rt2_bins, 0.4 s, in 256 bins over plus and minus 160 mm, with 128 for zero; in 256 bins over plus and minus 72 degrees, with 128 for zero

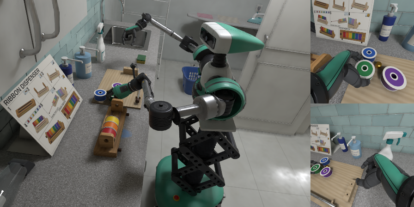R 553 -412 1114, -1 64 -77, 100 1 0, 22, tips 15 21 125, 15 73 125, 6 43 74, -10 40 66, -21 39 60. L 558 -15 960, 32 -48 -82, -83 -55 0, 62, tips 15 -8 124, 24 -86 125, 6 -85 125, -9 -40 59, -21 -40 53. Base. Camera 366 1059 1725, -3 -81 -59, -99 -5 13

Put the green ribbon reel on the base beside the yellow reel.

0 128 128 128 128 128 128 195 128 128 128 128 128 128 128 128 128 128 128 128 128 128 128 127 136 167 140 132 125 128 128 134 130 129 125 128 128 125 129 127 127 127 127 127 126 128 128 128
